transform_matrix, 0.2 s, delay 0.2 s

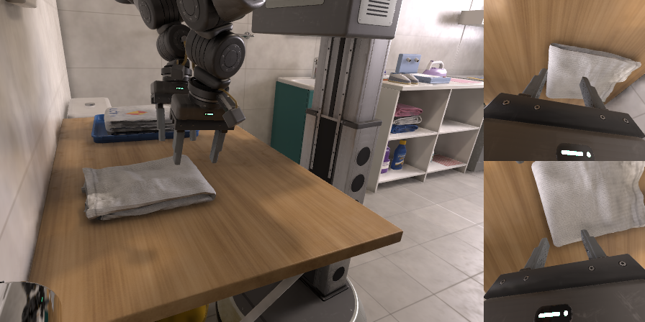R 426 -14 95, 11 25 -96, 99 -11 8, 62. L 443 127 95, 5 -27 -96, 99 -11 8, 64. Base. Camera 675 651 318, -50 -78 -37, -85 53 5
right matrix: 0.090 0.990 0.106 0.426 0.961 -0.114 0.250 -0.014 0.260 0.079 -0.962 0.095; gripper: 0.062
left matrix: 0.131 0.990 0.047 0.443 0.957 -0.114 -0.267 0.127 -0.259 0.080 -0.963 0.095; gripper: 0.064
base: 0.000 0.000 0.000

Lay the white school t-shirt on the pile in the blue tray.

right matrix: 0.095 0.991 0.094 0.417 0.961 -0.116 0.252 -0.013 0.260 0.066 -0.963 0.092; gripper: 0.065
left matrix: 0.126 0.991 0.033 0.433 0.958 -0.113 -0.264 0.128 -0.258 0.065 -0.964 0.093
